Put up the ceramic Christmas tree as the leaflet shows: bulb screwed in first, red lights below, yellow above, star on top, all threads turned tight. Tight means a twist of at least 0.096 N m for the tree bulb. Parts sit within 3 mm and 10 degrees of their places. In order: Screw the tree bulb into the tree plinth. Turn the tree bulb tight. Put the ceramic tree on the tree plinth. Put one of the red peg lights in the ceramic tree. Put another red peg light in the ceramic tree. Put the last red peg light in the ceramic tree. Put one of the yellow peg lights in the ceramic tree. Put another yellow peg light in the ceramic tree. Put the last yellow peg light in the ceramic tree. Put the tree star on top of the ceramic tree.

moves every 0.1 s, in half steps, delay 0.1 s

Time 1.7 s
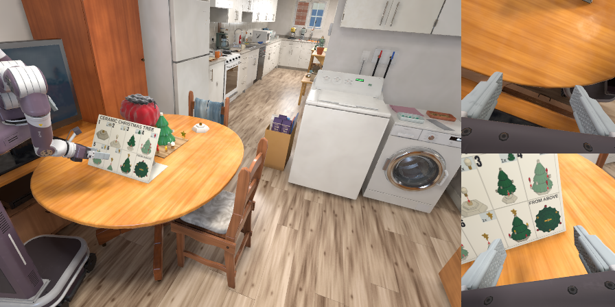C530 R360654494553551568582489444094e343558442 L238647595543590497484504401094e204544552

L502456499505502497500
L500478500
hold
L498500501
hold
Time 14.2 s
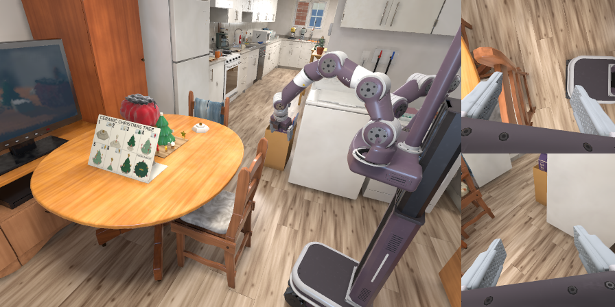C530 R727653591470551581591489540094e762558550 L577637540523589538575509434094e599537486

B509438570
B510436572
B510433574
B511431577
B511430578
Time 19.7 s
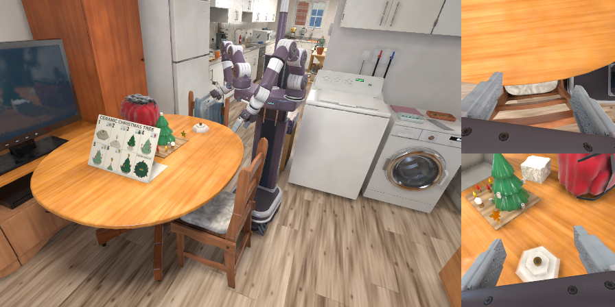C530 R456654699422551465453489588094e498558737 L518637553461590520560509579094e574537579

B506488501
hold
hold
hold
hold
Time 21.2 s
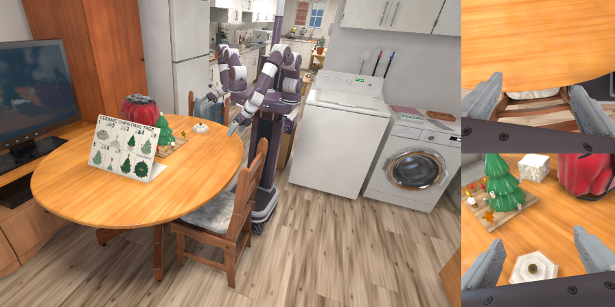C530 R452661699422551464453489588094e490564737 L514645553460590520560509579094e566543579

R502528500e501528498 L504528499e502532501
hold
hold
hold
hold
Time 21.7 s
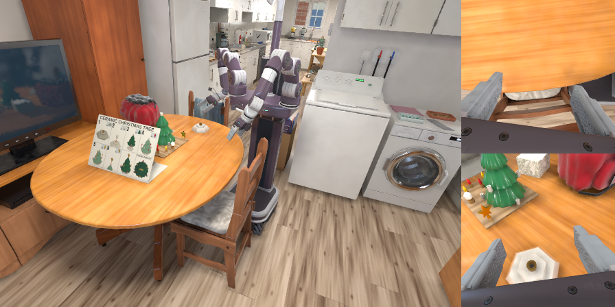C530 R452666699422551464453489588094e491570737 L514649553460590520560509579094e567550579

hold
R495500481510492500460
R486500460520482497460
R479506445530474495464
R475512440537468493500
R478516442541466492500
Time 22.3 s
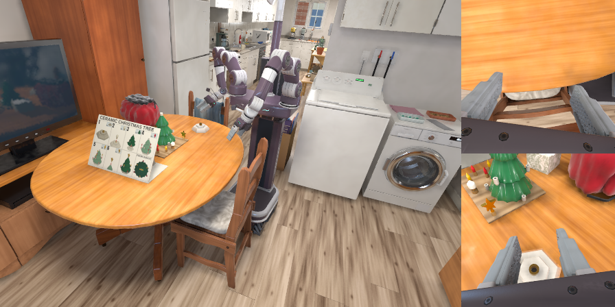C530 R449667692427557463443479580050e481568731 L514649553460590520560509579094e567550579

R477516446544466494500
R477516448544468496500
R477514448544468496500 L502498500
R479510447544466496500
R479508447544466496500
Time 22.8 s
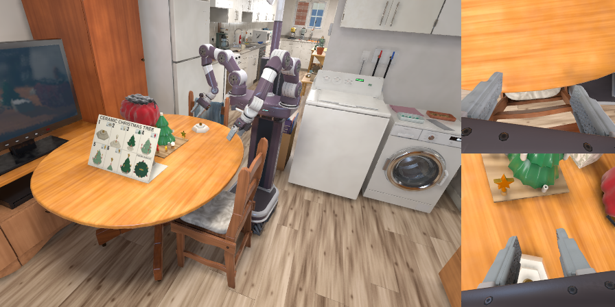C530 R441671677441575469422457546050e461561704 L514649553460590520560509579094e567550579

R481504445545466497500
R482502441543464498500
R485498436540460496500
R486498431538458495500
R487496427533456492500
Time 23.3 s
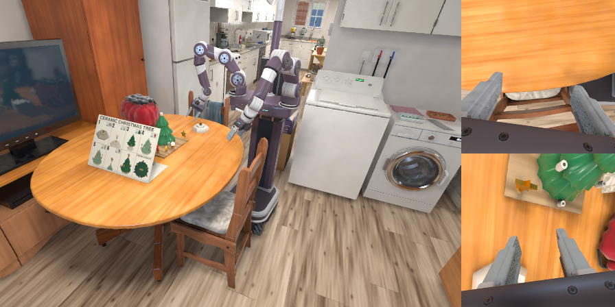C530 R435673661451586483413451499050e457555671 L514649553460590520560509579094e567550579

R484496426528454489500
R482498426524452488500
R480500427521452487500
R479498429519450485500
R475498432517448484500
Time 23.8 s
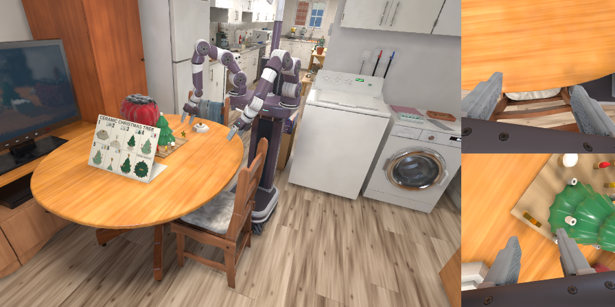C530 R431673641466593489420465452050e461550651 L514649553460590520560509579094e567549579

R472502437515448484500
R471504439515450484500
R473504439513450487500
R474506436513448487500
R475510440511448487500
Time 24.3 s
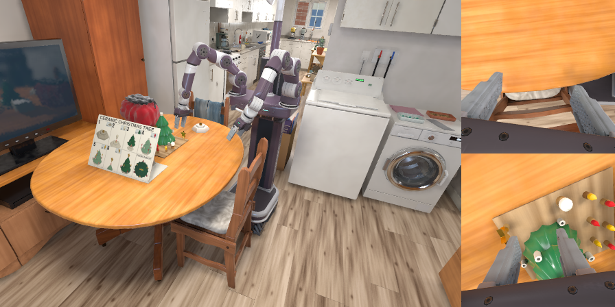C530 R423674623484598492448485416050e460554642 L513649553460590520560509579094e567549579

R477514446511450487500
R481520453509454487500
R487526462508460490500
R492532473504472493500
R496532484501484498500
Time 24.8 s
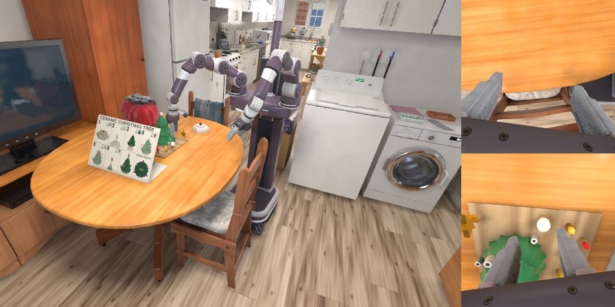C530 R417679609498600499489499401050e456567633 L513649553460590520560509579094e567549579

R501520494500492500500
hold
hold
hold
hold
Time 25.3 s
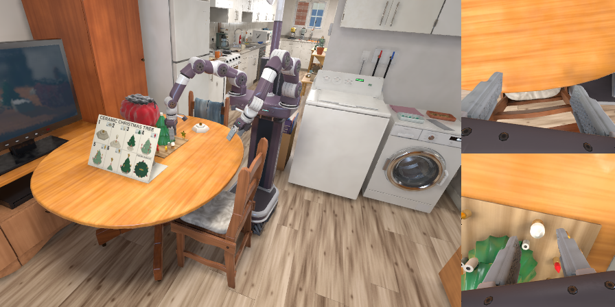C530 R416684607500600500497500400050e455573631 L514649553460590520560509579094e567549579

hold
R502496501
hold
hold
R502496501
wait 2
R499520502
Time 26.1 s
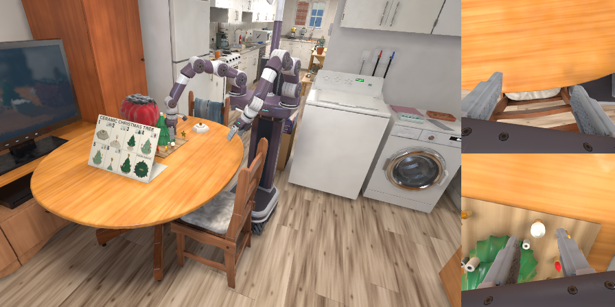C530 R416683607500600500497500400050e455572631 L514649553460590520560509579094e567549579

R493542504
R493554504
R494552501
R499544502
R502534501
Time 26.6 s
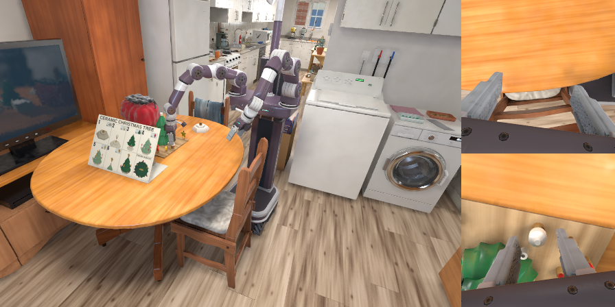C530 R414695608500600500497500400050e452582631 L513649553460590520560509579094e567549579

R504518501
hold
hold
R502498501500500500460
R502498501500500500460
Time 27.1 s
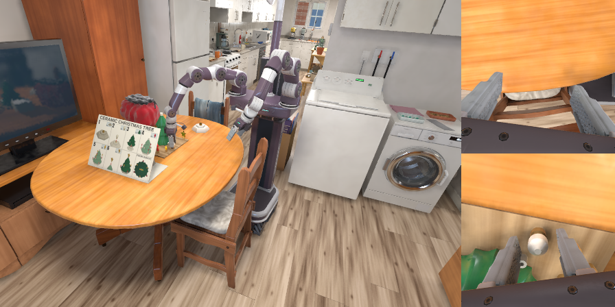C530 R415699608500600500497500400050e452586630 L514649553460590520560509579094e567549579

R500498500500500500461
hold
R502494501
R502482501
R502468501
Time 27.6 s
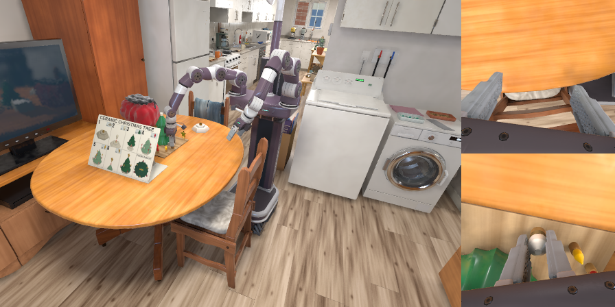C530 R415698608500600500497500400024e451586630 L514649553460590520560509579094e567549579

R502456500
R502454501
R504462501
R502472501
R502484500
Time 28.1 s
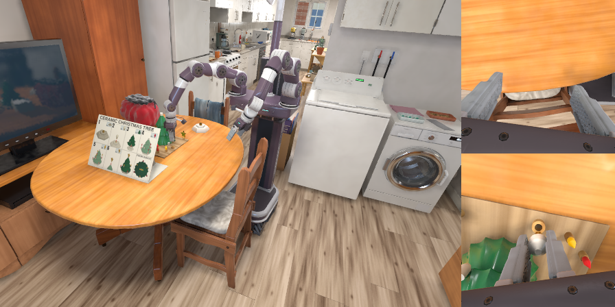C530 R415689608500600500497500400024e453578631 L514649553460590520560509579094e567549579

hold
hold
hold
R517488521500490500500
R533478543500480500500
R549474568498468500500
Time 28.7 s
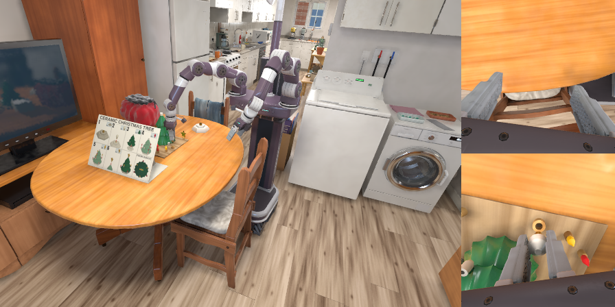C530 R416687609500600500500500400024e453575632 L513650553460590520560509579094e567549579

R564476585500460500500
R570472594500458498500
R568468595501458498500
R567476597501458498500
R566488601502460500500
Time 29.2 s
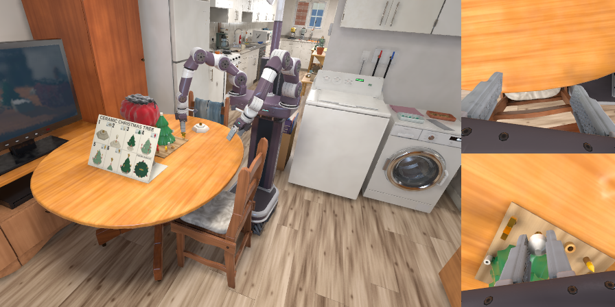C530 R430680631500600499533499406024e456559643 L514649553460590520560509579094e567549579

R560498605502460500500
R555502608500460498500
R547502610500460498500
R542498613500458500500
R539492612500454500500
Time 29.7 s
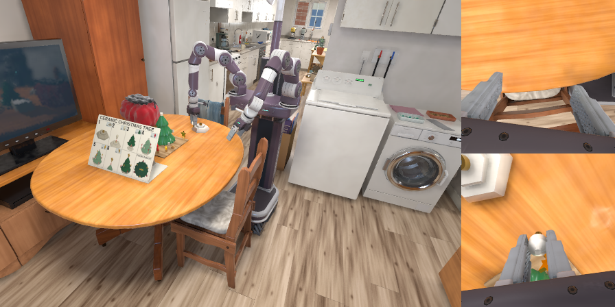C530 R444680659500600499565500424024e456554661 L514649553460590520560509579094e567550579

R533486609498452500500
R521482604500456500500
R514484591502462500500
R509492570502472500500
R503502549502480500500
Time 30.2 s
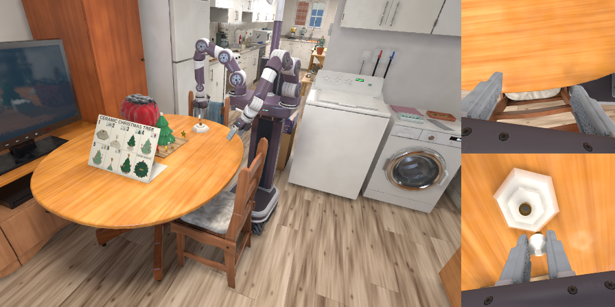C530 R452678686500600499589500455024e459551685 L514649553460590520560509579094e567550579

R500504525
hold
R500496502
hold
hold
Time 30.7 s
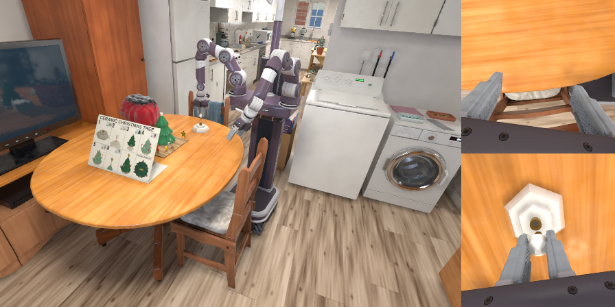C530 R453679693500600500593500463024e461552690 L514649553460590520560509579094e567550579

R500504502
R500508502
R500508502
R502506501
R500508502
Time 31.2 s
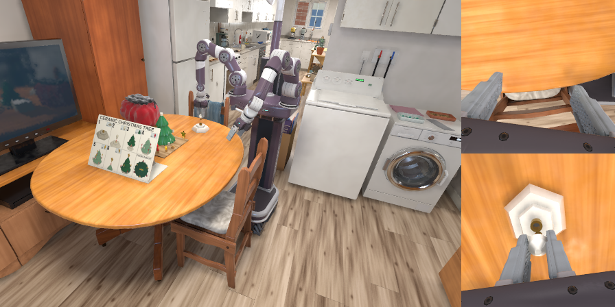C530 R452680693500600500593500463024e461554690 L513649553460590520560509579094e567550579

R502508501
R500508502
R500508502
R500508502
R502508501
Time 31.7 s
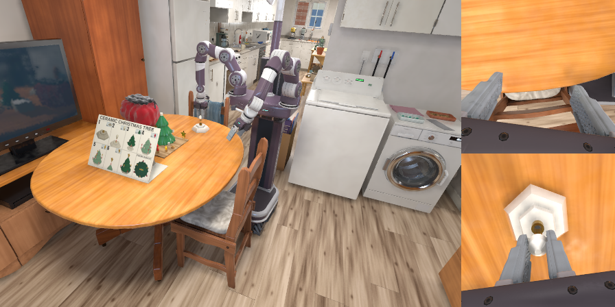C530 R452683693500600500593500463024e460556691 L514649553460590520560509579094e567550579

R500508502
R502508501
R502508501
R502508501
R502508500
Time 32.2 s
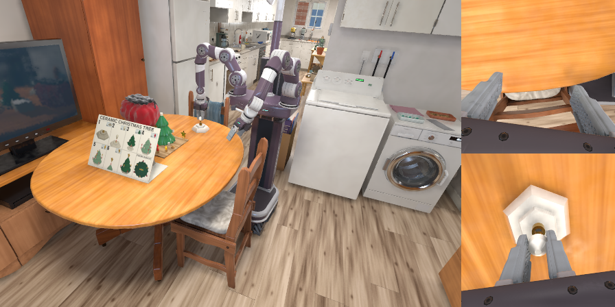C530 R452686694500600500593500463024e460559691 L514649553460590520560509579094e567550579

R502508500
R502508500
R502508501
R502508501
R502508501
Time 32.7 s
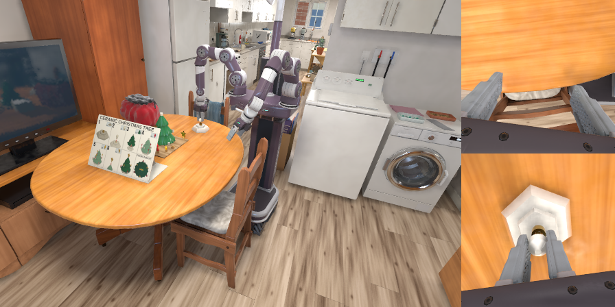C530 R452688694500600500593500463024e460562691 L514649553460590520560509579094e567550579

R502498501
hold
hold
hold
hold
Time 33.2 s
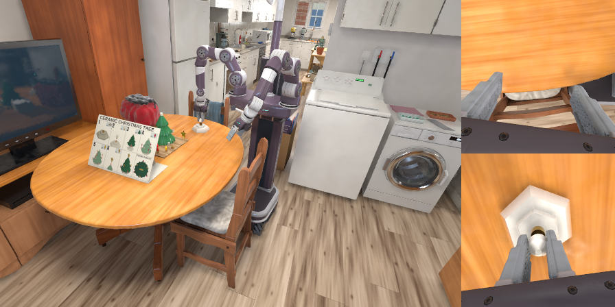C530 R452689694500600500593500463024e461562691 L513649553460590520560509579094e567550579

hold
R500498502500542500500
R500498502500584500500
R500498502500602502500
R500498502502604501500
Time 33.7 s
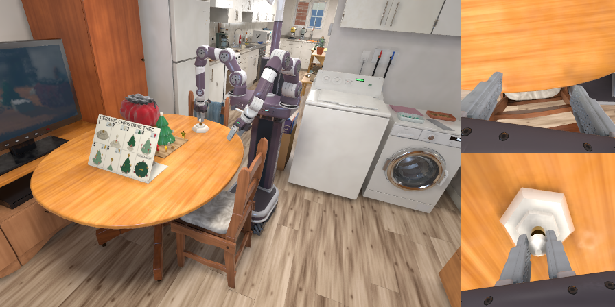C530 R452689694500600500578500438024e460562692 L514649553460590520560509579094e567550579

R500498502502606500500e488500501 Le500502500
R500498502502606500500e486498501 Le500504500
R500498502502604500500
R502498501502604500500e501500498
R502498501502604501500
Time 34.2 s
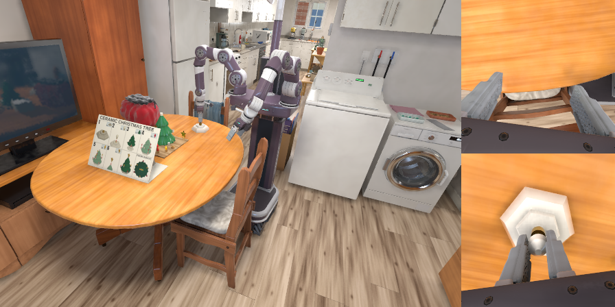C530 R452689694500600500493500400024e458562692 L513650553460590520560509579094e567550579

R504498499502602501500
R506498499502604501500
R506498499502602500500
R504498501502602500500
R504498501502604500500
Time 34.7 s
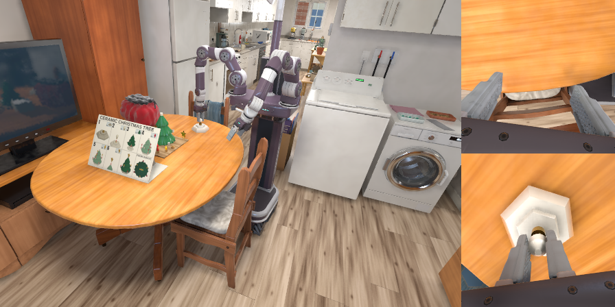C530 R451689694500600500414500448024e460563691 L514649553460590520560509579094e567550579

R504498501502604500500
R506498501502604500500
R506498499502602500500
R506498499501602498500
R504498499500602498500
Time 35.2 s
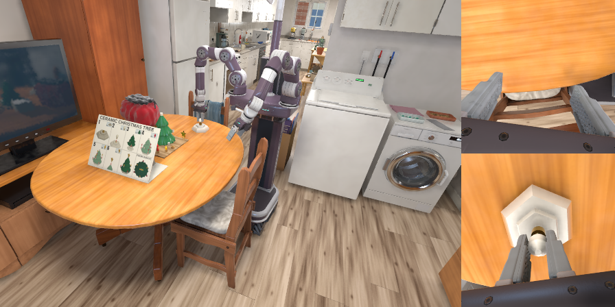C530 R451689694500600501409500541024e460563691 L513649553460590520560509579094e567550579

R504498501500602500500
R504498501500602500500
R504498499502598500500
R504498499502576500500
R504498499500550500511
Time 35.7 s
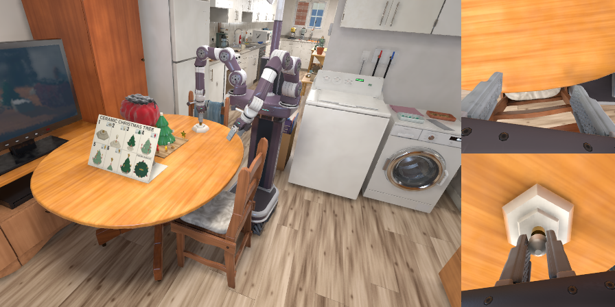C530 R451689694500600500480500598024e460563691 L514649553460590520560509579094e567550579

R502498501500524500500
hold
hold
R502498500500492500500
R502498500500454500500
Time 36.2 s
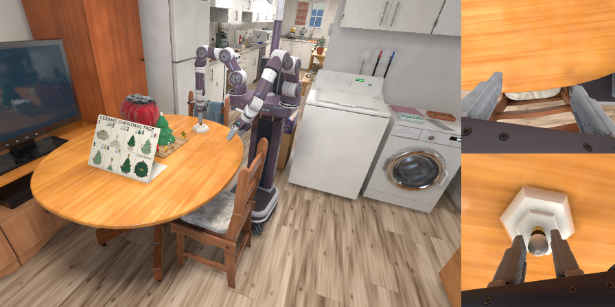C530 R452689694501600500503500600035e460563691 L514649553460590520560509579094e567550579

R502498501500414500500
R502498501498394500500
R502498500498390500500
R502498500498392500500
R502498501498392500500
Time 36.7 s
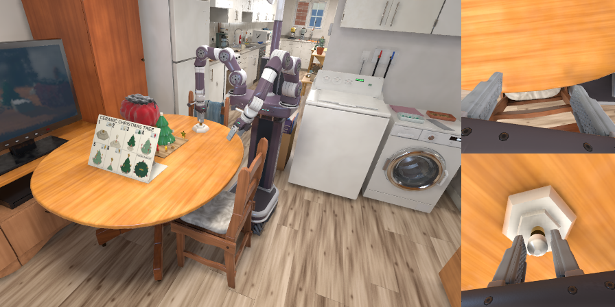C530 R452689694501600500436500576035e459563691 L514649553460590520560509579094e567550579

R502498501498392500500
R502500501498392500500
R502498500498390500500
R502498500498392500500
R502498500498392500500
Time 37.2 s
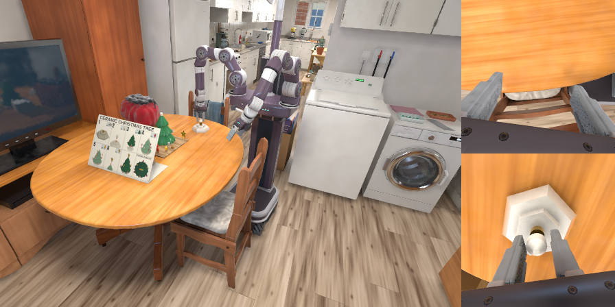C530 R452690694501600500401501486035e459563691 L514649553460590520560509579094e567550579

R504498501498392500500
R504498501498392500500
R502498501498392500500
R502498500498392500500
R502498500499392502500
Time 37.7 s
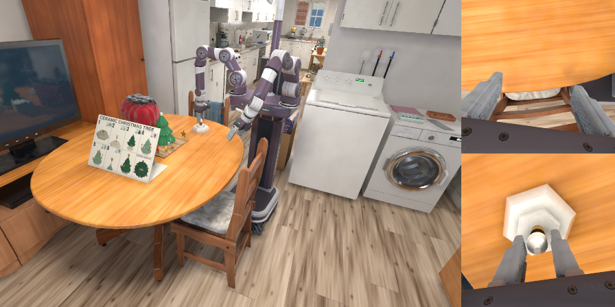C530 R452689694500600500459500409035e460563691 L514649553460590520560509579094e567550579

R502500500499392502500
R502500500498392500500
R502498501500392500500
R502498501500392500500
R502496501500392500500
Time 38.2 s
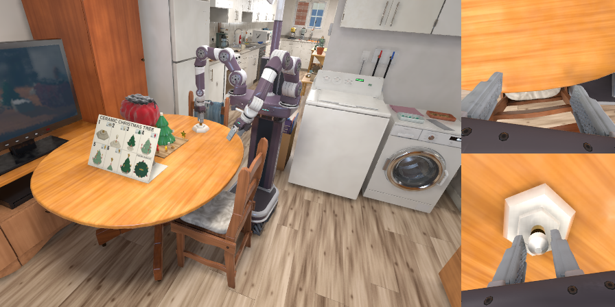C530 R452690694500600500555500417035e460563691 L513649553460590520560509579094e567550579

R502498500498392500500
R500498500498392500500
R502498501498398500500
R502496501500436502500
hold
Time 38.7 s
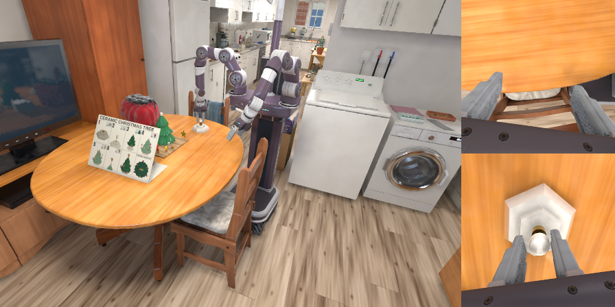C530 R452690694501600499600499500035e459563692 L513649553460590520560509579094e567550579

R502498500500498500500
R502498500500502500465
hold
hold
hold
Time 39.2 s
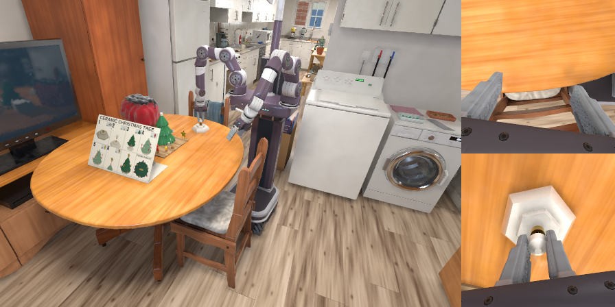C530 R452689694500600500599500511024e460563691 L514649553460590520560509579094e567550579

R500498502500508500500
R500500502500544500500
R500500502500582502500
R500500502502602500500
R500500502502606500500
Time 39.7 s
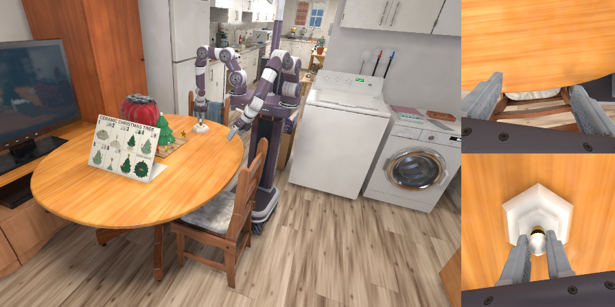C530 R452689694500600500596500471024e460563691 L514649553460590520560509579094e567550579

R500500502502608500500
R500500502502608500500
R500500502502608500500
R500500502502608500500
R500500500502606500500
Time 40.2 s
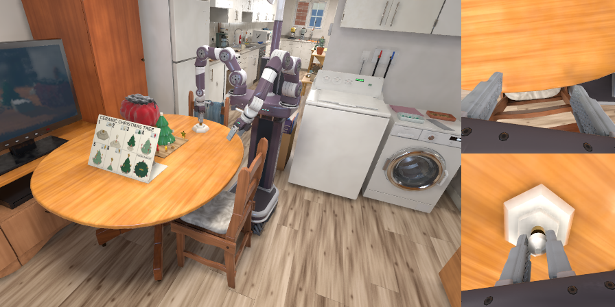C530 R452690694500600500529500404024e460563691 L514649553460590520560509579094e567550579

R500500502502604500500
R500500502502604501500
R500500502502606501500
R504500499502606500500
R504500499502608500500
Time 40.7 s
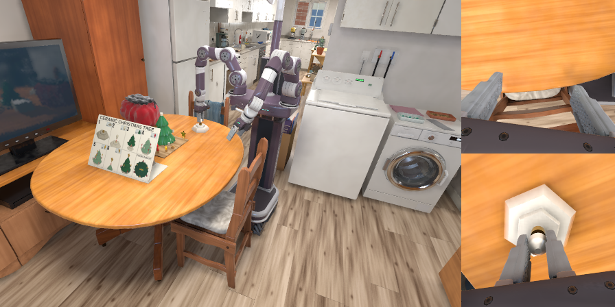C530 R451690694500600500438500422024e461563691 L514649553460590520560509579094e567550579

R506500499502606500500
R506500499502604500500
R506500499501604498500
R504500499501606498500
R504500499501606498500
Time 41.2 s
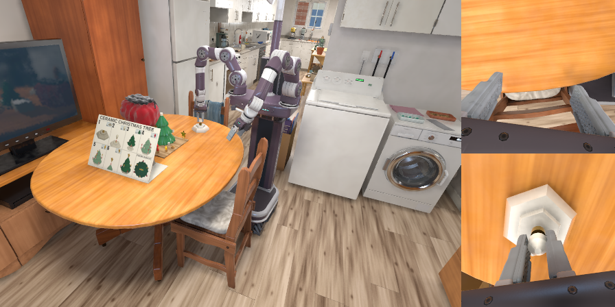C530 R451690694500600500400500509024e460563691 L514649553460590520560509579094e567550579

R504500499501604498500
R504500499502606500500
R504500499502606500500
R504500499500606500500
R504500499500600500500
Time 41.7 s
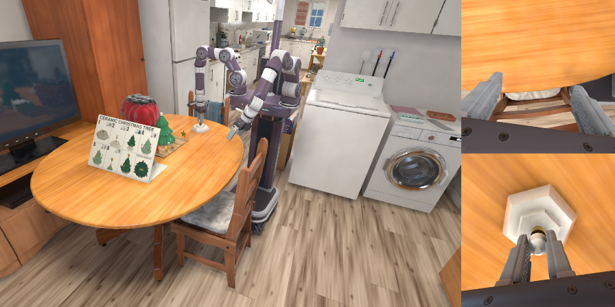C530 R452690694501600500452500588024e460563691 L514649553460590520560509579094e567550579

R504500499502578500500
R504500501502552500511
R504500501500526500500
R502500500500508500500
hold
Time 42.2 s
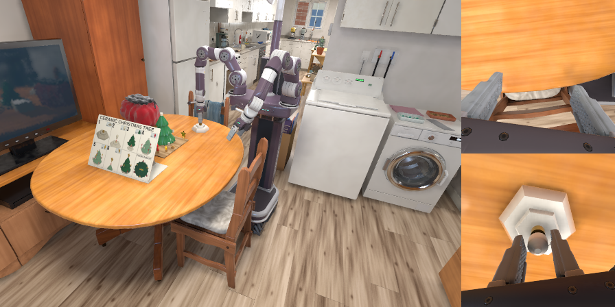C530 R452690694500600499503501600035e460564691 L514649553460590520560509579094e567550579

R502498501
hold
hold
hold
R502498500500454500500
R502498500498410500500
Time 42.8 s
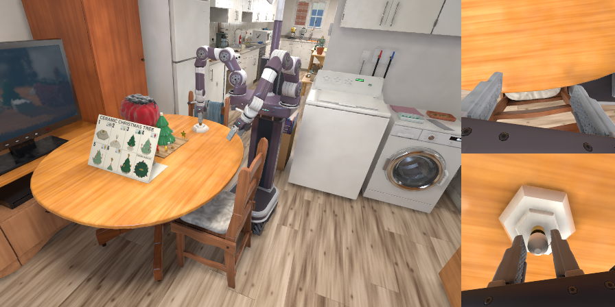C530 R452690694501600500500500600035e460564691 L514649553460590520560509579094e567550579

R502498501498392500500
R502498501498390500500
R502498501498392500500
R502498500498392500500
R502498500498392500500
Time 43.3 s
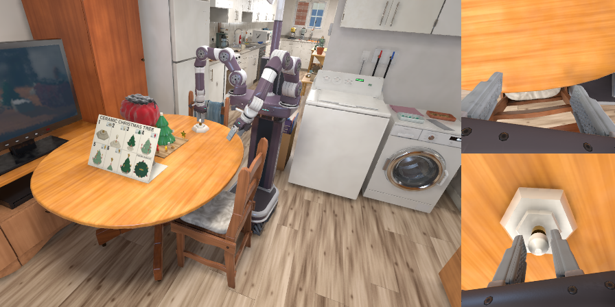C530 R452690694501600500416501554035e459564691 L514649553460590520560509579094e567550579

R502498500498392500500
R502498501499392502500
R502498501499392502500
R504498501500392500500
R502498500500392500500
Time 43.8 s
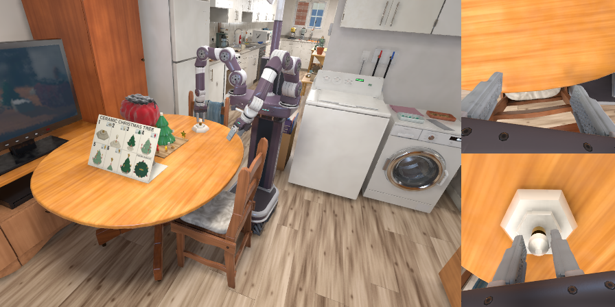C530 R452690694500600500409500458035e460564691 L514649553460590520560509579094e567550579

R502500500498392500500
R502500501498394500500
R504498501498394500500
R504498499498394500500e507502496 Le500500500
R502498500500394500500
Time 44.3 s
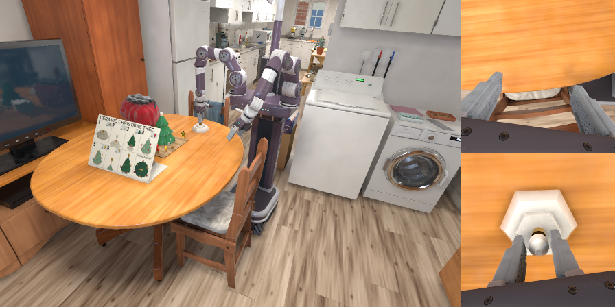C530 R452690694500600500487500401035e460564691 L514649553460590520560509579094e567550579

R502498500500394500500
R500496502498394500500
R500498502498392500500
R502500501498392500500
R502498500498392500500
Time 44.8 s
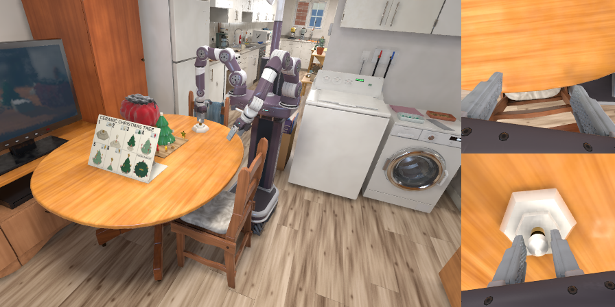C530 R452690694500600500576500435035e460564691 L513649553460590520560509579094e567550579

R502496500498392500500
R502498500500398502500
R504498501500432502500
R502498501500474500500
hold
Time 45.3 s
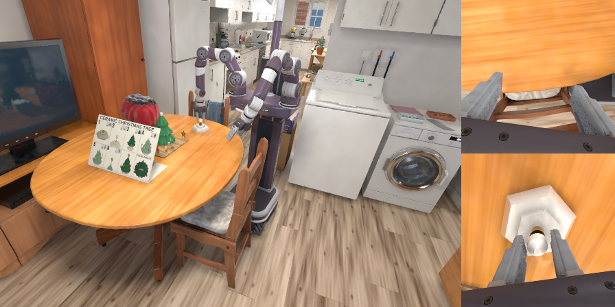C530 R452690694500600500599500510035e460564691 L514649553460590520560509579094e567550579

R500498500500502500465
R502498500
hold
hold
R504498501500504500500
R504498501500538500500
